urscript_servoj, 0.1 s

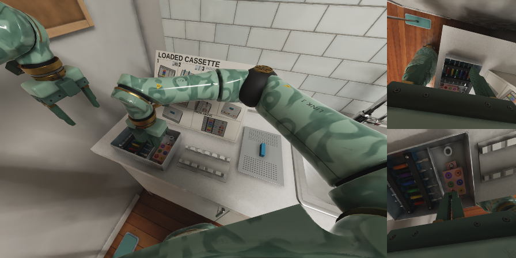R joints 93 3 -90 90 -130 110 87, 416 58 82, 1 -1 -100, -57 -82 0, 5. L joints 100 45 -80 93 140 -130 -30, 509 253 190, 0 1 -100, 82 -57 -1, 78. Torso joints 345. Base. Head -13 50. Camera 139 -17 466, 63 -14 -77, -22 -97 0
servoj([1.6149, 0.0450, -1.5680, 1.5747, -2.2681, 1.9214, 1.5181]) # right
rq_move(243) # right
servoj([1.7451, 0.7844, -1.3892, 1.6208, 2.4373, -2.2626, -0.5169]) # left
rq_move(73) # left
set_torso([0.345])
set_base([0.000, 0.000, 0.0000])
set_head([-0.2252, 0.8738])

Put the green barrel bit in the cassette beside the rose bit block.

servoj([1.5901, 0.0345, -1.5997, 1.5787, -2.3037, 1.8955, 1.5402]) # right
rq_move(255) # right
set_base([0.000, 0.000, 0.0003])
set_head([-0.2228, 0.8738])
